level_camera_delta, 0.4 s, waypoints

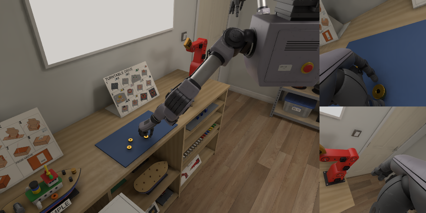R 488 247 1496, 0 100 0, -1 0 100, 96, tips 15 -12 123, 26 105 124, 5 106 125, -16 106 122, -40 102 103. L -84 861 997, 0 100 0, 100 0 1, 21, tips 15 -22 124, 23 -71 125, 5 -43 75, -11 -40 66, -27 -37 59. Base. Camera 891, 0 54 84, 100 0 0

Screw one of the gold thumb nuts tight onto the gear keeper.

R500500500 L500507500500500500492t500494500i500504500m500500499r500500500l500500500 B500500500
